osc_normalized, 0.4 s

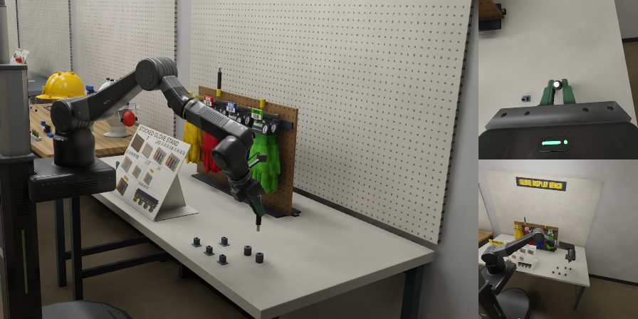R 383 -688 152, 53 -1 -85, 0 -100 1, 15. Base. Camera -588 -1921 718, 57 78 -25, 82 -58 4

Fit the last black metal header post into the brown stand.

[0.167, 0.407, 0.403, 0.000, 0.000, 0.000, 1.00, 0.000, 0.000, 0.000]
